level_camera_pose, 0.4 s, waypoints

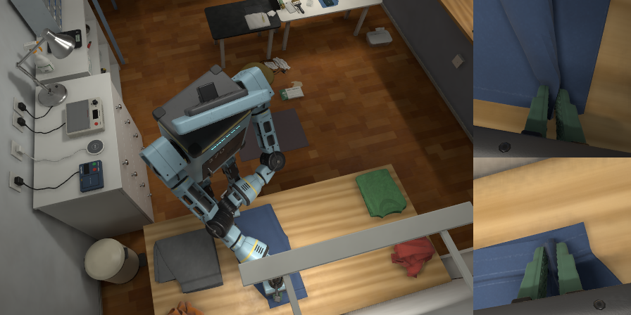R 180 1602 58, 13 87 -48, -97 1 -25, 13. L -49 1609 429, 1 100 0, -97 1 -24, 11. Base. Camera 2414, 0 90 44, 100 1 0
R545901265513587452403501475013 L488902357501600500403501476011 B500500500

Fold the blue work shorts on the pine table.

R544899264513586451403501475032 L487901357501600499403500476032
